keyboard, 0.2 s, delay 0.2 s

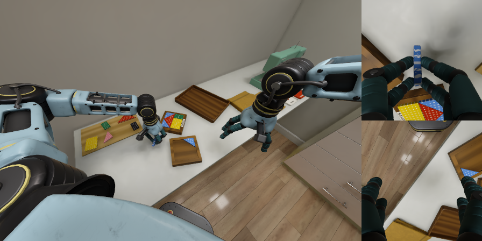R 214 352 220, 0 100 0, -92 0 38, 112, tips 19 -66 131, 19 66 131, -19 66 131, -19 -66 131. L -126 523 325, 0 100 0, -87 -1 49, 6, tips 19 4 130, 19 -18 130, -19 -18 130, -19 4 130. Base. Camera 598, 0 76 64, 100 0 0

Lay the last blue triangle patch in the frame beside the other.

L> d26 f1 s6 e2 x6
